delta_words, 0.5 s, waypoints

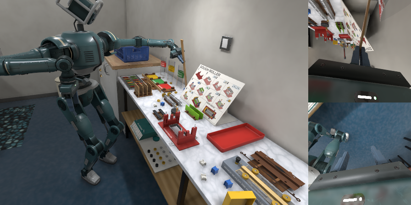R -378 418 714, 1 100 1, 12 1 -99, 66. L 250 332 1329, 48 53 -70, 88 -26 40, 5. Base. Camera 597, 2 48 88, 100 -4 0

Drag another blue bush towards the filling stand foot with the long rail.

R left 1 up 1 away 1 L left 40 near 20 tipaway 0 close 5 B500500500
